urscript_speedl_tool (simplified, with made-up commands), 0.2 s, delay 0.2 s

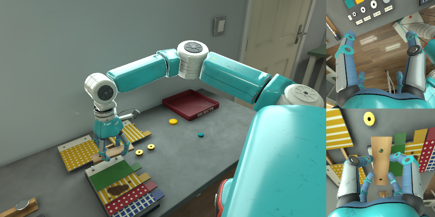R -175 435 503, -1 100 0, -29 0 -96, 49, tips 0 -30 123, 33 0 123, 0 33 123, -30 0 123. L -305 199 90, 0 100 0, 48 0 88, 126, tips 0 73 123, 73 0 123, 0 -73 123, -73 0 123. Base. Camera 519, -2 50 87, 100 4 0

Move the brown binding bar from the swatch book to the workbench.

right: speedl(in_tool([0.192, -0.127, -0.001, -0.02, 0.03, 0.50]), a=5)
right: rq_move(186)
right: set_thumb([0.000, 0.000, 0.000])
right: set_index([0.000, 0.000, 0.000])
right: set_middle([0.000, 0.000, 0.000])
right: set_ring([0.000, 0.000, 0.000])
left: speedl(in_tool([0.000, 0.000, 0.000, 0.00, 0.00, 0.00]), a=5)
left: rq_move(0)
left: set_thumb([0.000, 0.000, 0.000])
left: set_index([0.000, 0.000, 0.000])
left: set_middle([0.000, 0.000, 0.000])
left: set_ring([0.000, 0.000, 0.000])
set_base([0.000, 0.000, 0.00])
